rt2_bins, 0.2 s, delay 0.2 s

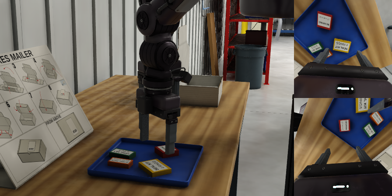R 383 -68 122, 0 0 -100, 99 15 0, 84. L 446 102 78, 0 -3 -100, -30 95 -3, 91. Base. Camera 736 957 400, -29 -93 -23, -96 30 0

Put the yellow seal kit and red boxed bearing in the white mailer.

0 128 128 128 128 128 128 60 128 127 128 128 128 127 45 128 128 128
